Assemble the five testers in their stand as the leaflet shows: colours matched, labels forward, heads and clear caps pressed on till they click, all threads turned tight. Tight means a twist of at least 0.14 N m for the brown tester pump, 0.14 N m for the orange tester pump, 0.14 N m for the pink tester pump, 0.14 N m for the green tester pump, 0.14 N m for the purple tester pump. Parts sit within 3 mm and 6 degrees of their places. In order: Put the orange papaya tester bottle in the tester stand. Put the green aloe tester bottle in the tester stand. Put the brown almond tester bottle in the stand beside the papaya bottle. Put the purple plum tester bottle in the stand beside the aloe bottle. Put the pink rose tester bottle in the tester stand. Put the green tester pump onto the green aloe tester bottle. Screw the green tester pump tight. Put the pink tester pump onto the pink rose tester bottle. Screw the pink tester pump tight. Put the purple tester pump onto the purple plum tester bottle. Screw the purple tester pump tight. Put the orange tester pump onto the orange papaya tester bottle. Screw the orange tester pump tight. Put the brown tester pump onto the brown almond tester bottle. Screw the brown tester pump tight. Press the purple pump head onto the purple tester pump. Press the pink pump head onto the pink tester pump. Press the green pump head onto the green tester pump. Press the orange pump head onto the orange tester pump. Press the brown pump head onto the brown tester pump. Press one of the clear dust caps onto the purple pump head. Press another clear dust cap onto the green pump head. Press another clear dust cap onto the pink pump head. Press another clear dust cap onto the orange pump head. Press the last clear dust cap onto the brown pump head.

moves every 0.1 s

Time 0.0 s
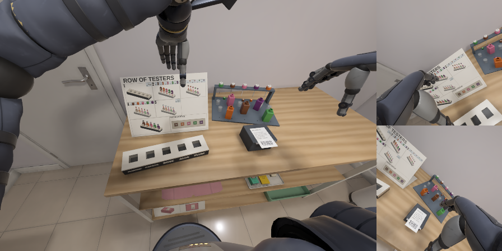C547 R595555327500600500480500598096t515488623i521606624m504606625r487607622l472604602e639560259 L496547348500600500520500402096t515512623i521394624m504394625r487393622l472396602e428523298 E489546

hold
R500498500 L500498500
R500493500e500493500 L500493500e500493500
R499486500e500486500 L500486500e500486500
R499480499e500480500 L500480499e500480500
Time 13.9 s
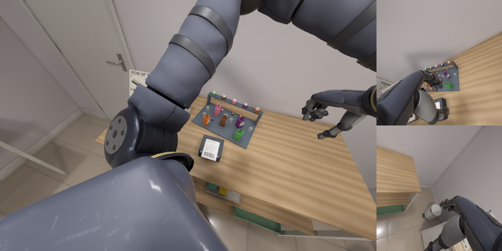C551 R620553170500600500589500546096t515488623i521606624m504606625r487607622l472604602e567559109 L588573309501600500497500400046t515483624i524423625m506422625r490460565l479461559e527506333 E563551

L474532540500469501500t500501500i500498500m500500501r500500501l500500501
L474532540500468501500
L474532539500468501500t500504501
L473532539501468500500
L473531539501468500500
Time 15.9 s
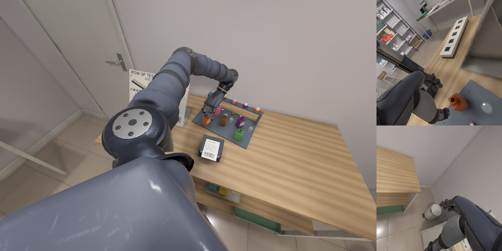C551 R620553170500600500589500546096t515488623i521606624m504606625r487607622l472604602e567558109 L532641391500600500576500565049t515485625i524422625m506421626r490460566l479461560e499556365 E563551

L493524511500492500500
L499513503501497500500
L500504500
hold
hold
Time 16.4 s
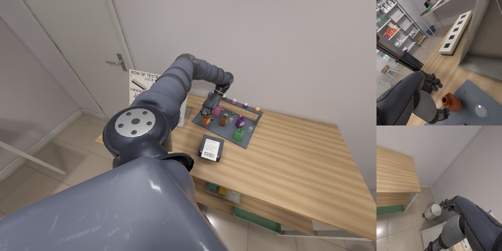C551 R620553170500600500589500546096t515488623i521606624m504606625r487607622l472604602e567558109 L531646393500600500573500569049t515485625i524422625m506421626r490460566l479461560e500561364 E563551

L500506500
L502514500500501500500
L502518499
L502518499
L500516499
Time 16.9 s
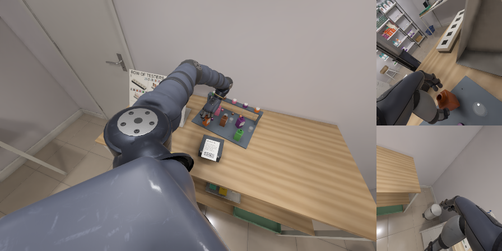C551 R620553170500600500589500546096t515488623i521606624m504606625r487607622l472604602e567558109 L532654392500600500573500568049t515485625i524422625m506421626r490460566l479461560e503565363 E563551

L500514500
L500508500
L500503500
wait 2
Lt500495500i500504501m500505500
Lt500494500m500506500
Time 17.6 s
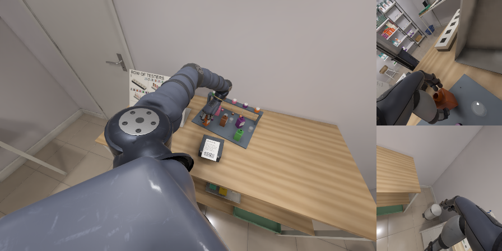C551 R620553170500600500589500546096t515488623i521606624m504606625r487607622l472604602e567558109 L532657392500600500573500568047t515484625i524422625m506422626r490460566l479461560e505568362 E563551

Lt500494500i500505500
Lt500495500i500507500m500506500
Lt500495500i500507500m500506500
Li500506500m500506500
Lt500498499i500502499m500502499
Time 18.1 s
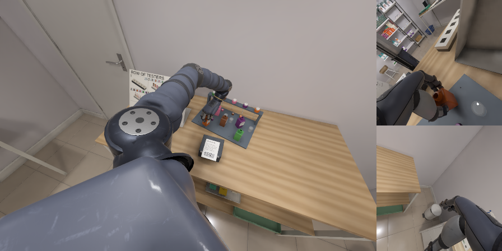C551 R620553170500600500589500546096t515488623i521606624m504606625r487607622l472604602e567558109 L532657392500600500573500568033t515479625i524430626m506430626r490460566l479461560e505568362 E563551

Lt501486497i499506498m500506497r500500498l500500498
Lt502474492i498511496m500511495r500500497
Lt503467489i498515496m500515494l501500497
L500498500r500500497
L499488500i498516496r500500497l501499497
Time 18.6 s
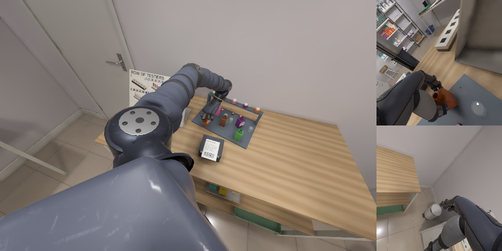C551 R620553170500600500589500546096t515488623i521606624m504606625r487607622l472604602e567558109 L532656392500600500573500568030t516476624i524431625m507431625r490460563l479461557e505568362 E563551

L496477499500501500500
L482471495500504500500r500500497l500500498
L467472491500506500500r500500497l500500498e449477511
L454481487500508500500e440482508
L448491486500510500500r500499498l500499498
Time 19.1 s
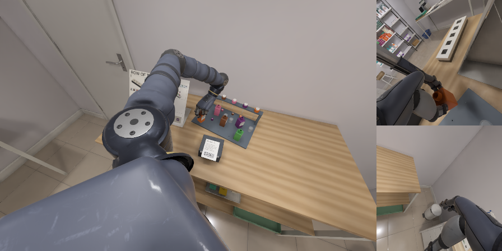C551 R620553170500600500589500546096t515488623i521606624m504606625r487607622l472604602e567558109 L520644389500600501579499562030t515476624i523431625m507431625r491460559l479460554e485557367 E563551

L447497485499511500500
L448498485499511500500
L447497485499510501500r499499499l500499498
L446496485500510501500
L446497486500510501500
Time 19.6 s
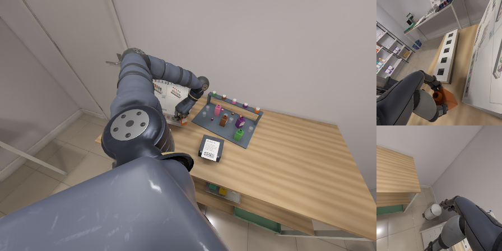C551 R620553170500600500589500546096t515488623i521606624m504606625r487607622l472604602e567558109 L491642381500600501589499545030t515476624i523431625m507431625r490459557l478458551e454556362 E563551

L446497487500511501500i499516495r500499499
L446497489500511501500e450502473
L446497490500511501500e452497470
L445496492500512501500
L445496494500512501500
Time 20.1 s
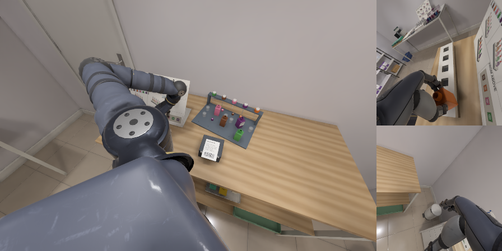C551 R620553170500600500589500546096t515488623i521606624m504606625r487607622l472604602e567559109 L462641375500600501597500525030t515476624i525432625m507431625r490458556l478458551e427557346 E563551

L445496496500512500500
L445497497500513500500e465491460
L445496498501513501500e469490458
L445496499501513501500e475484461
L445495501500513501500e479482462
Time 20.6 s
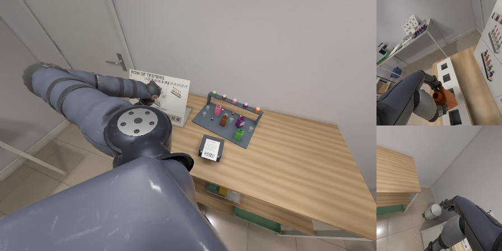C551 R620553170500600500589500546096t515488623i521606624m504606625r487607622l472604602e567558109 L436639374500600501600500504030t515476624i525432625m507431625r490458556l478458551e410550325 E563551

L446497502500513500500e483484464
L448504502501513500500e488489470
L453511501501511500500e494486481
L471519501500507500500e501491500
L490522501e504499510
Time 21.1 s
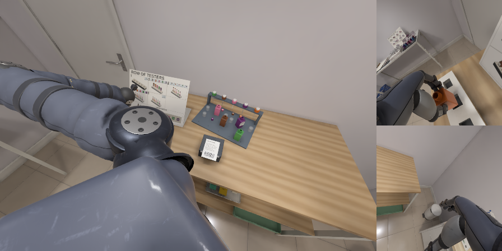C551 R620553170500600500589500546096t515488623i521606624m504606625r487607622l472604602e567558109 L409641375500600501598500482030t515476624i525432625m507431625r490458556l478458551e405544314 E563551

L500515501
L501506500
hold
hold
Lt504469489m498515494r500499499
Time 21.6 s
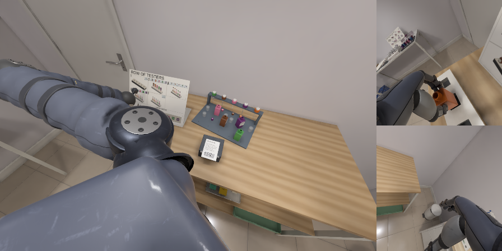C551 R620553170500600500589500546096t515488623i521606624m504606625r487607622l472604602e567558109 L408646375500600501598500481030t515476624i525432625m507431625r490458556l478458551e406545316 E563551

hold
hold
L501500501
hold
L500500500
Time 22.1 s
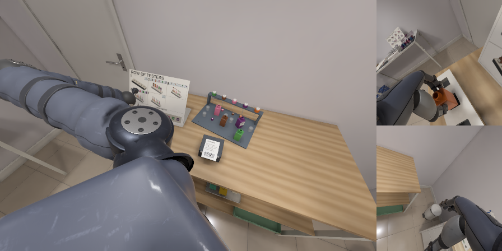C551 R620553170500600500589500546096t515488623i521606624m504606625r487607622l472604602e567558109 L408646375500600501598500481030t516476624i524431625m506431625r490457556l478458551e406545316 E563551

hold
hold
L500500502500501500500
L499501504
L499504504500501499500
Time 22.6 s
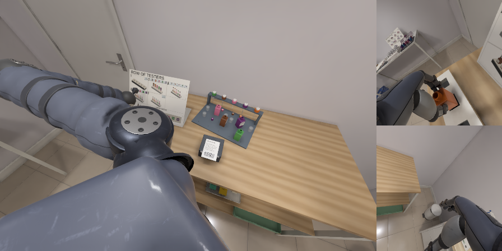C551 R620553170500600500589500546096t515488623i521606624m504606625r487607622l472604602e567558109 L408647376500600501598500480030t516476624i524431625m506431625r490457556l478458551e406545317 E563551

L500508502
L500510500
L500511500
L501512500
L500511500e500508502
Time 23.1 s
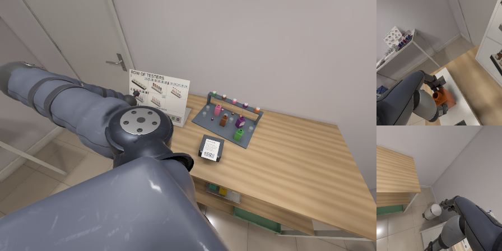C551 R620553170500600500589500546096t515488623i521606624m504606625r487607622l472604602e567558109 L408653376501600501598499480030t516476624i524431625m506431625r490457556l478458551e407547319 E563551

L500506500e500505501
L500502500e501502502
Le501501502
hold
hold
L500501500t503476493i498512497m500511497
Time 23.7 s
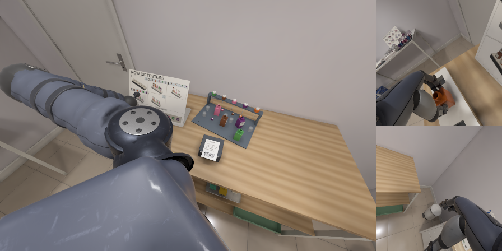C551 R620553170500600500589500546096t515488623i521606624m504606625r487607622l472604602e567558109 L408653376501600501598499480030t516476624i524431625m506431625r490457556l478458551e407549320 E563551

L500500500t501492498i499504499m500504499
Lt500501500i500499500m500499500
L500498500t500502500i500498500m500498500
L500488500t500503500i500497500m500497500
L501476500t500503500i500496500m500496500
L506464499500501500500t500504500i500495500m500495500r500502504l500501504e496483486
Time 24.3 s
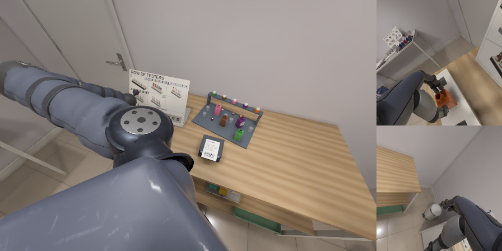C551 R620553170500600500589500546096t515488623i521606624m504606625r487607622l472604602e567558109 L408648376501600501598499480038t516480624i524428625m506428625r490457556l478458551e406545317 E563551

L515460498r500501504l500501503e496483485
L531471497500502500500t500501500i500498500m500498500r500502507l501502506e501490498
L547488496500504500500l500500503e505499511
L555498497500505500500r500500504l500500503e508506520
L556502497500504500500r500500502l500500502e511509526
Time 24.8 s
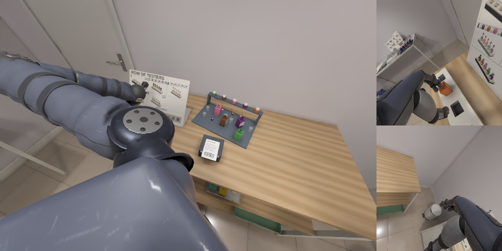C551 R620553170500600500589500546096t515488623i521606624m504606625r487607622l472604602e567558109 L427636375501600502597500475044t516482624i524424625m506424625r490459563l478460557e407542319 E563551

L556502496499504500500r500500502e515512531
L556502495499505500500r500500502e519512534
L555501495500505500500r500500502l500500501e521513534
L555502495500504500500e524514535
L555502496500504500500e529515536
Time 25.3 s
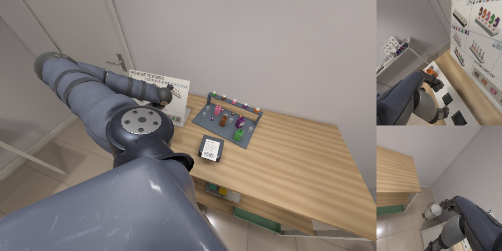C551 R620553170500600500589500546096t515488623i521606624m504606625r487607622l472604602e567559109 L456638372500600501595500467043t516482624i524424625m506424625r490459566l478460559e417549336 E563551

L555502496499504500500l501501501
L556501496499504499500
L556501495500505499500
L555502495500505500500
L555502495500504500500
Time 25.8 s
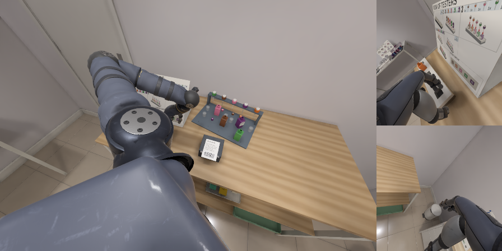C551 R620553170500600500589500546096t515488623i521606624m504606625r487607622l472604602e567558109 L483638370501600501592500460043t516482624i524424625m506424625r490459566l479461560e438555354 E563551

L555502496500504500500
L555501496499505500500
L555501495499505500500e552507517
L555501495500504500500e555506513
L555501496500504500500e554506509
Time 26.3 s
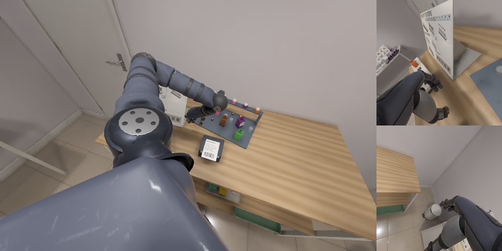C551 R620553170500600500589500546096t515488623i521606624m504606625r487607622l472604602e567559109 L515639368500600500588500453043t516482624i524424625m506424625r490459566l479461560e466560365 E563551

L554502495500504499500e551506505
L555501495500505499500
L555501496500505500500
L555502496500504500500
L555502495500504499500
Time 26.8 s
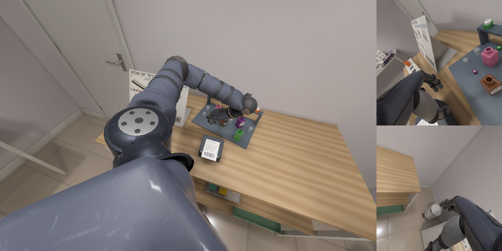C551 R620553170500600500589500546096t515488623i521606624m504606625r487607622l472604602e567558109 L545640366500600500584500446043t516482624i524424625m506424625r490459566l479461560e494564365 E563551

L555501495500505499500
L554501495500505500500
L554502495500505500500
L551503495500504499500
L535510497501503499500
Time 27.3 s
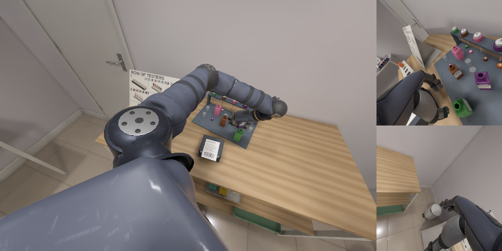C551 R620553170500600500589500546096t515488623i521606624m504606625r487607622l472604602e567558109 L573641363500600499579500439043t516482624i524424625m506424625r490459566l479461560e519567356 E563551

L517516499
L505512501
L500505501
hold
L499500500
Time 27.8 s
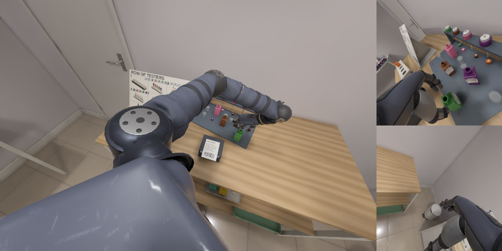C551 R620553170500600500589500546096t515488623i521606624m504606625r487607622l472604602e567558109 L578646363500600500579500438043t516482624i524424625m506424625r490459566l479461560e524569353 E563551

hold
hold
hold
L499499500
hold
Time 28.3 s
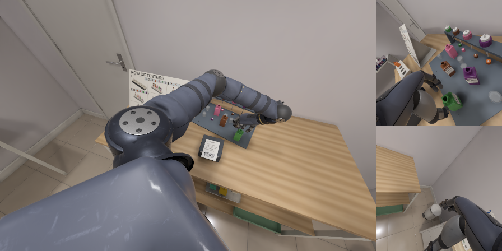C551 R620553170500600500589500546096t515488623i521606624m504606625r487607622l472604602e567558109 L578646363500600500579500438043t516482624i524424625m506424625r490459566l479461560e524569353 E563551

hold
hold
L500493500500509500500t499502500i500498500m500498500
L500487501500518500500
L500489501500527500500m500498500
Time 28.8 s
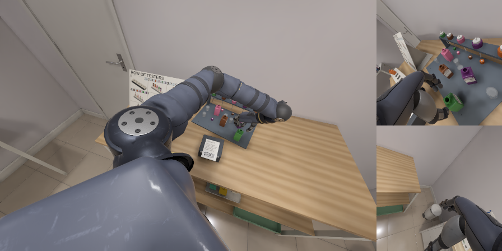C551 R620553170500600500589500546096t515488623i521606624m504606625r487607622l472604602e567558109 L578642363500600500567500425046t515484624i524422625m506422625r490459566l479461560e522567355 E563551

L500494500500533500500t500501500
L499498500500536501500
L500499500500536500500
L500500500500536500500e477487511
L500499500500536500500
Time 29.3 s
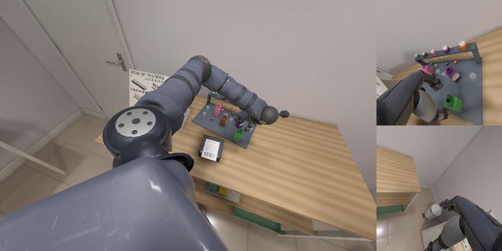C551 R620553170500600500589500546096t515488623i521606624m504606625r487607622l472604602e567558109 L578641363500600500507500400047t515484624i524422625m506422625r490459566l479461560e511561361 E563551

L500499500500536500500
L500499500500536500500
L500500501500536500500
L500503501499534500500
L500509500499525499500
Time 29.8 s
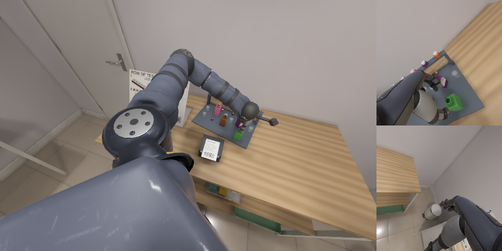C551 R620553170500600500589500546096t515488623i521606624m504606625r487607622l472604602e567558109 L578642363500600500446500416047t515484624i524422625m506422625r490459566l479461560e497557365 E563551

L500514500500515499500
L500511500500507500500
L500504500
hold
L499500500
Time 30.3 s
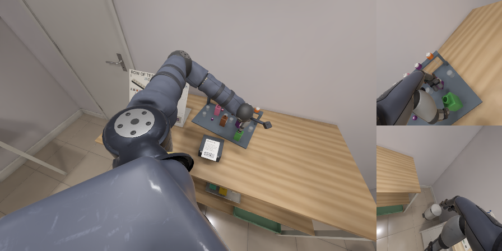C551 R620553170500600500589500546096t515488623i521606624m504606625r487607622l472604602e567558109 L578645363500600500438500422047t515484624i524422625m506422625r490459566l479461560e494559366 E563551

hold
hold
L500508500
L500515500
L500519499500499500500
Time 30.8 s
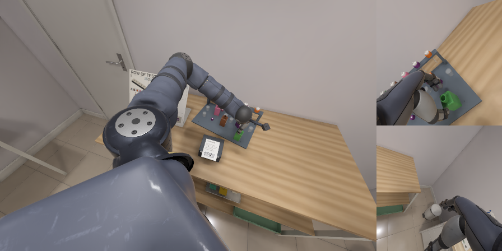C551 R620553170500600500589500546096t515488623i521606624m504606625r487607622l472604602e567558109 L578649363500600500438500421047t515484624i524422625m506422625r490459566l479461560e495560365 E563551

L501519500
L500518500
L500515500
L500508500
hold
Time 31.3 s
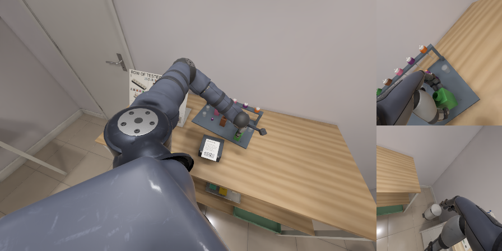C551 R620553170500600500589500546096t515488623i521606624m504606625r487607622l472604602e567558109 L578656363500600500439500421047t515484624i524422625m506422625r490459566l479461560e498564364 E563551

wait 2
L500500500t500495500i500505500m500505500
hold
Lt500495500i500505500m500505500
Lt500496500i500505500m500505500
Lt500496500i500505500m500505500
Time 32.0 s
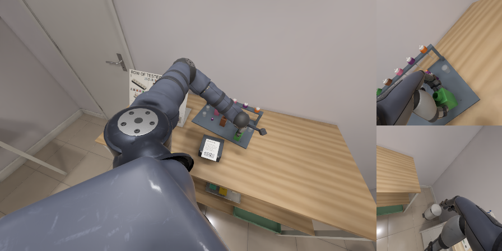C551 R620553170500600500589500546096t515488623i521606624m504606625r487607622l472604602e567558109 L578657363500600500439500421036t515479624i524428625m506428625r490459566l479461560e498564364 E563551

Lt500496500i500505500m500505500
Lt500499500i500501500m500501500
Lt501488498i499506499m500505498r500500498l500500499
Lt502476493i498511497m500510496r500500497l500500497
Lt503468489i498515495m500514494
L499494500i498515495r500500497l501500497
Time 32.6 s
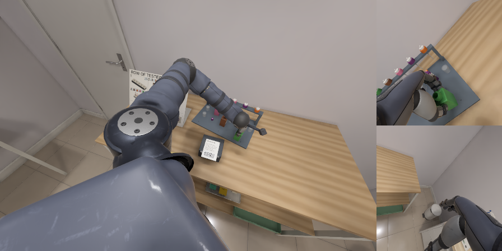C551 R620553170500600500589500546096t515488623i521606624m504606625r487607622l472604602e567558109 L578656363500600500439500421031t515476624i524431626m506431625r490460564l479461558e498564364 E563551

L499483500t503469490i498517495m499516494r500500497l501499497
L498468500500499500500e491484503
L495456500500497500500r500500497l500500498e486477504
L486454501500489500500t503469489l500500498
L472461501500478500500r499500497l500500498
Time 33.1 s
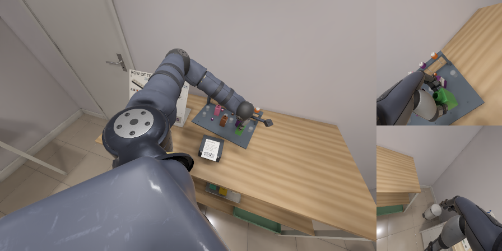C551 R620553170500600500589500546096t515488623i521606624m504606625r487607622l472604602e567558109 L575640363500600500445500417030t515476624i524431625m506431625r491460560l479460554e492557366 E563551

L461474501500470500500
L454488502500465500500
L452498503499463500500r500499498l500499499
L452503503499462501500
L452505503500462501500e491503500
